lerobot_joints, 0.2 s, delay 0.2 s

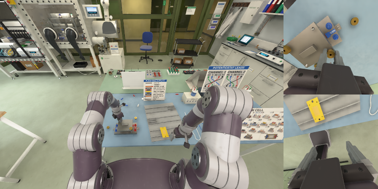R joints 18 5 35 127 1 12 -19, 288 -263 186, 1 0 -100, 0 -100 0, 94. L joints 1 43 31 76 0 30 136, 498 197 97, 0 0 -100, 68 73 0, 25. Torso joints 837. Base. Camera 25 -2 868, 72 -1 -69, -1 -100 0
{"right_j1.pos": 18.0, "right_j2.pos": 5.4, "right_j3.pos": 34.8, "right_j4.pos": 127.2, "right_j5.pos": 0.6, "right_j6.pos": 12.1, "right_j7.pos": -18.5, "right_grip.pos": 100, "left_j1.pos": 1.2, "left_j2.pos": 42.6, "left_j3.pos": 31.4, "left_j4.pos": 75.7, "left_j5.pos": 0.3, "left_j6.pos": 30.1, "left_j7.pos": 135.7, "left_grip.pos": 26, "t1.pos": 837.1, "forward.pos": 0.0, "left.pos": 0.0, "turn_left.pos": 0.0}

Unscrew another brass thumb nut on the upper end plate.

{"right_j1.pos": 18.0, "right_j2.pos": 5.4, "right_j3.pos": 34.8, "right_j4.pos": 127.2, "right_j5.pos": 0.6, "right_j6.pos": 12.1, "right_j7.pos": -18.6, "right_grip.pos": 100, "left_j1.pos": 1.2, "left_j2.pos": 42.8, "left_j3.pos": 31.3, "left_j4.pos": 75.5, "left_j5.pos": 0.3, "left_j6.pos": 30.3, "left_j7.pos": 103.4, "left_grip.pos": 42, "t1.pos": 837.1, "forward.pos": 0.0, "left.pos": 0.0, "turn_left.pos": 0.0}
